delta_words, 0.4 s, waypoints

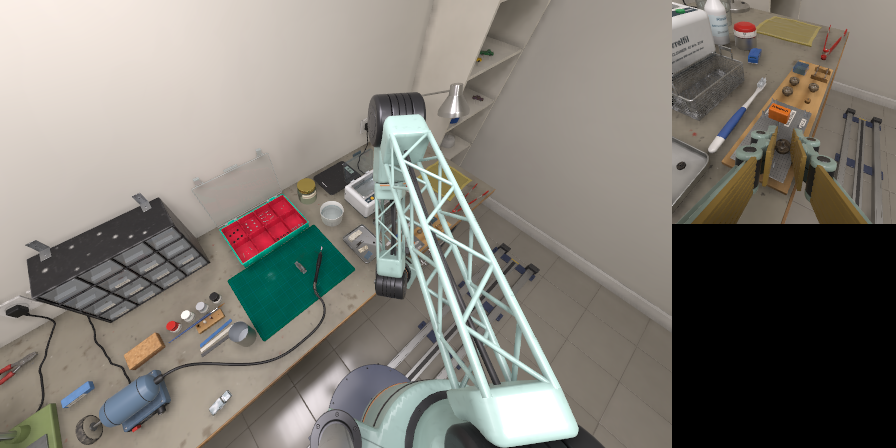R 317 957 504, 43 62 66, 84 0 -54, 21. Base. Camera 1758, 0 83 56, 100 0 0

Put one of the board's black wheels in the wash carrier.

R right 0 open 15
